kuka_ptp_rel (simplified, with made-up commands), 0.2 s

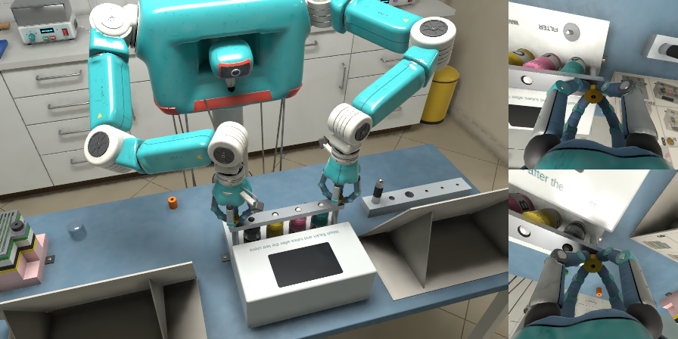R joints 53 17 -46 89 53 -109 173, 447 -75 154, 0 0 -100, -34 -94 1, 18, tips 0 -16 121, 15 0 121, 0 15 121, -16 0 121. L joints 77 48 -86 100 -95 73 -148, 447 181 154, 0 0 -100, -80 59 0, 18, tips 0 16 121, 15 0 121, 0 -15 121, -16 0 121. Torso joints 588. Base. Camera 1069 -172 838, -74 18 -65, 25 97 -2

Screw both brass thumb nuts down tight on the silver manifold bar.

R: PTP_REL {A1 0.47, A2 0.45, A3 -0.75, A4 0.01, A5 0.92, A6 0.61, A7 -4.70}
R: GRIP(13.5)
R: SET_thumb({thumb_x 0.0, thumb_y -21.4, thumb_z 14.9})
R: SET_index({index_x 28.6, index_y 1.0, index_z 22.1})
R: SET_middle({middle_x 0.0, middle_y 29.5, middle_z 22.5})
R: SET_ring({ring_x -29.6, ring_y 1.0, ring_z 22.6})
L: PTP_REL {A1 -0.16, A2 0.04, A3 0.20, A4 0.07, A5 -0.16, A6 0.07, A7 5.10}
L: GRIP(15.9)
L: SET_thumb({thumb_x 0.0, thumb_y 22.5, thumb_z 14.5})
L: SET_index({index_x 29.0, index_y -1.0, index_z 22.5})
L: SET_middle({middle_x 0.0, middle_y -29.0, middle_z 22.5})
L: SET_ring({ring_x -29.0, ring_y -1.0, ring_z 22.5})
